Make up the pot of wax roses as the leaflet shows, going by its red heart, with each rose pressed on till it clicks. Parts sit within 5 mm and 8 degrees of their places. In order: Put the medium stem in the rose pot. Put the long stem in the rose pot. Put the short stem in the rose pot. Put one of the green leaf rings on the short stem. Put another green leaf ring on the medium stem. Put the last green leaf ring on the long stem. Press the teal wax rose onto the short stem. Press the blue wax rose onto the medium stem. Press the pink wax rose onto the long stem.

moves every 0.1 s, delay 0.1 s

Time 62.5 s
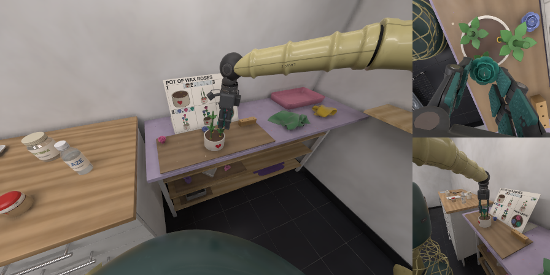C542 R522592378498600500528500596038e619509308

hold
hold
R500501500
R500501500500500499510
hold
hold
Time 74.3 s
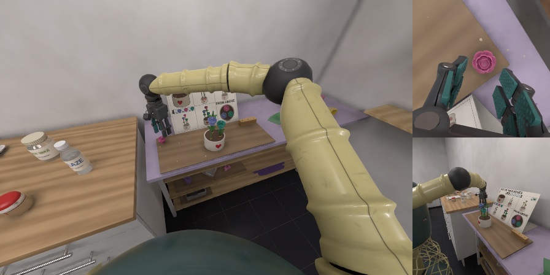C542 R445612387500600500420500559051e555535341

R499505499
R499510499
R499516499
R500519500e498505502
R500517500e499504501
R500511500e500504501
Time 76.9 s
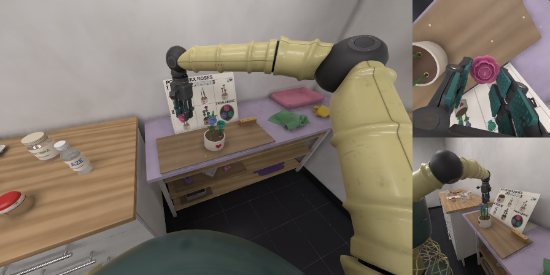C542 R477587390500600500419500558038e582523334

R545471505500499500500
R545472506
R545474506
R543478505499499499500
R537485504
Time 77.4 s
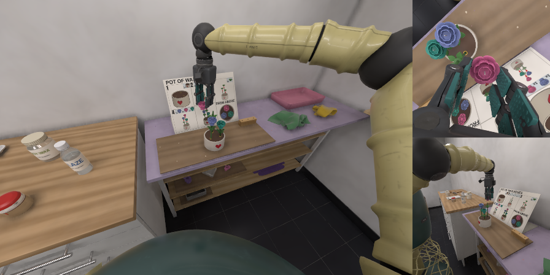C542 R501573393499600500418499557038e600519325

R529493503
R515503502500500500500
R505508501
R500507500
hold
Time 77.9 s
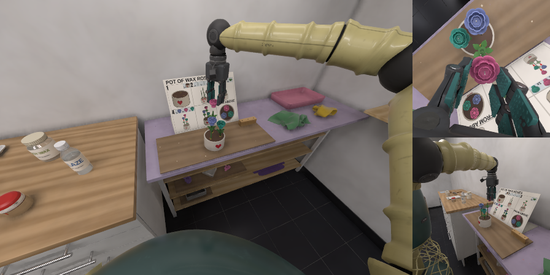C542 R512572394500600500418500557038e609519322

hold
hold
hold
R499500498
R499501496
R500502495
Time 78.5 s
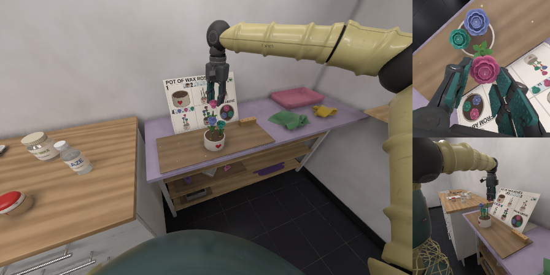C542 R512572394500600500418500557038e609519322

R500502495
R499501495
R499501495e501496497
R499502495
R499502495
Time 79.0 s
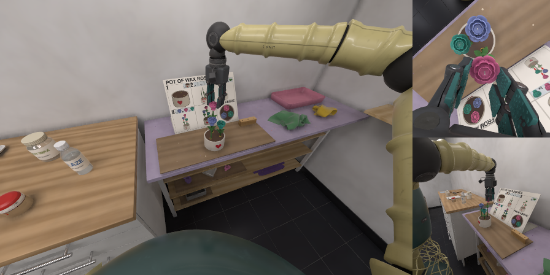C542 R511573391500600500418500557038e610519321

R499503497
R500504499
R500505500
R500506500
R499505500
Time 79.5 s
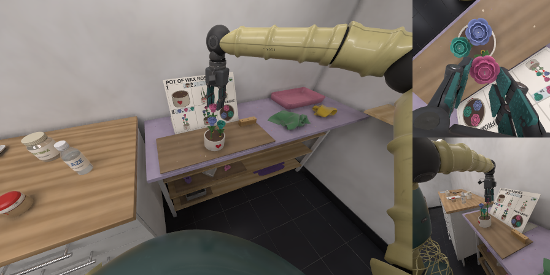C542 R511575390500600500418500557038e610519321

R499505499
R500505499
R500505500
R500507501
R500510500
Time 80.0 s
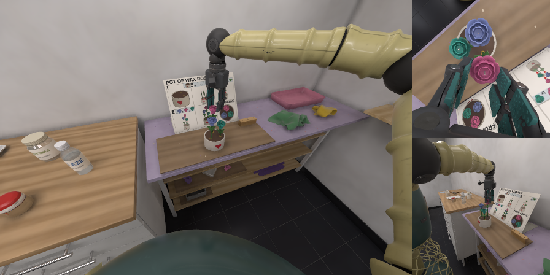C542 R511577390499600500418500557038e611520321

R500512500
R500513501
R500500501
R500500501
hold
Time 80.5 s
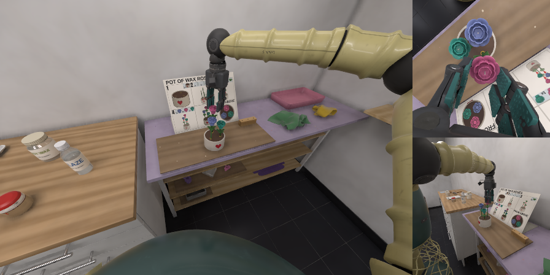C542 R511577390499600499418500557038e611520321

hold
hold
hold
R500501500500500500510
hold
hold
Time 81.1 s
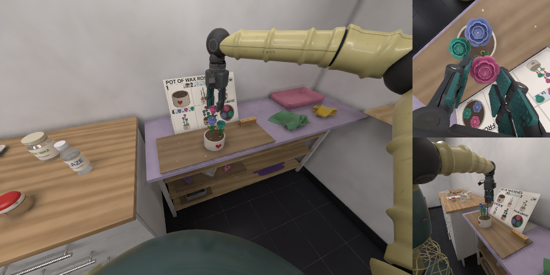C542 R511577390499600500418500557040e611520321

hold
R499496500
R499491500
R500481500500500499540
R500469500500500499540
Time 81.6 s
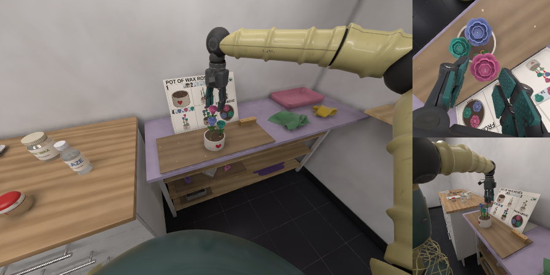C542 R511576390499600500418500557048e611519321

R499461500500500500540
R500462500500500500540
R500468500500500500527
R500479500
R500488500
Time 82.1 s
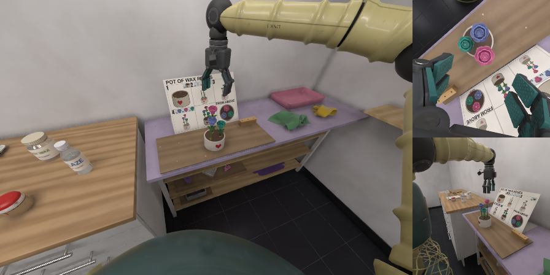C542 R511559390500600500418500557088e608512318

hold
hold
hold
hold
hold
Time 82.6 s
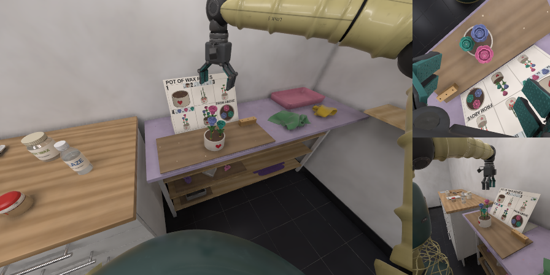C542 R511555390500600500418500557111e607511317

hold
hold
hold
hold
hold
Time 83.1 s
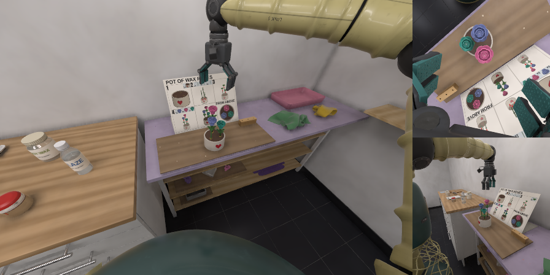C542 R511555390500600500418500557111e607511317

done
